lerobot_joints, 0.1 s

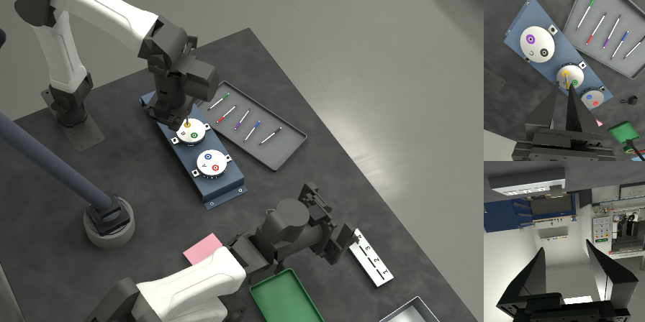R joints 4 -52 164 -8 93 -3, 348 -295 129, 97 0 -25, -2 100 -7, 75. L joints 56 -4 110 72 92 -91, 247 110 115, 5 0 -100, 53 -85 3, 20. Camera -198 -674 1306, 33 43 -84, 83 -55 5
{"right_j1.pos": 3.5, "right_j2.pos": -51.5, "right_j3.pos": 163.6, "right_j4.pos": -7.6, "right_j5.pos": 93.5, "right_j6.pos": -3.4, "right_grip.pos": 100, "left_j1.pos": 56.4, "left_j2.pos": -3.8, "left_j3.pos": 110.2, "left_j4.pos": 72.0, "left_j5.pos": 92.3, "left_j6.pos": -91.3, "left_grip.pos": 26}

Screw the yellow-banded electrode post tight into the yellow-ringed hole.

{"right_j1.pos": 3.5, "right_j2.pos": -51.5, "right_j3.pos": 163.6, "right_j4.pos": -7.6, "right_j5.pos": 93.5, "right_j6.pos": -3.4, "right_grip.pos": 100, "left_j1.pos": 56.7, "left_j2.pos": -3.1, "left_j3.pos": 109.5, "left_j4.pos": 72.3, "left_j5.pos": 92.1, "left_j6.pos": -85.3, "left_grip.pos": 26}
